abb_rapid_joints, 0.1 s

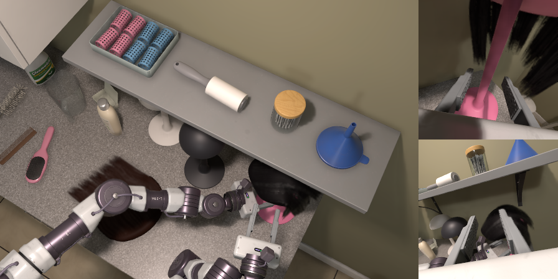R joints 53 -13 23 136 57 -112 -82, 581 -260 414, 97 25 3, 25 -97 0, 45. L joints 83 -8 -116 56 7 -22 104, 728 -253 159, 71 -66 -24, -68 -73 0, 60. Torso joints 796. Camera 242 -297 1473, 37 22 -90, 50 -87 -1
T_ROB_R: MoveAbsJ [53.1,-13.0,23.5,136.3,56.5,-112.2,-81.6], vmax, fine, tool0;
T_ROB_R: g_MoveTo 44.6;
T_ROB_L: MoveAbsJ [83.0,-8.0,-116.3,56.2,6.8,-21.7,104.3], vmax, fine, tool0;
T_ROB_L: g_MoveTo 59.9;
Set_torso [795.5];

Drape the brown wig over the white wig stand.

T_ROB_R: MoveAbsJ [53.0,-12.9,23.7,136.3,56.6,-112.3,-81.8], vmax, fine, tool0;
T_ROB_L: MoveAbsJ [85.7,-1.3,-118.5,71.5,9.6,-29.7,103.4], vmax, fine, tool0;
